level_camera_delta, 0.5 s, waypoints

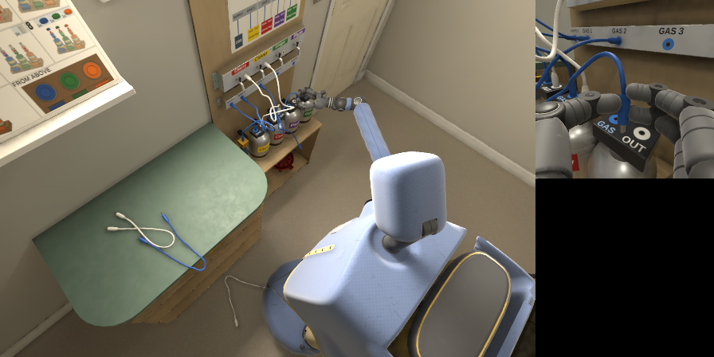R 222 1122 1149, -99 1 16, 16 -1 99, 6, tips 0 -15 157, 15 10 161, -15 15 160. Base. Camera 1950, 4 88 48, 100 -5 0

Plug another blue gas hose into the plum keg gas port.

R460501494498492498494t500516491i500485490m500485492 B500500500
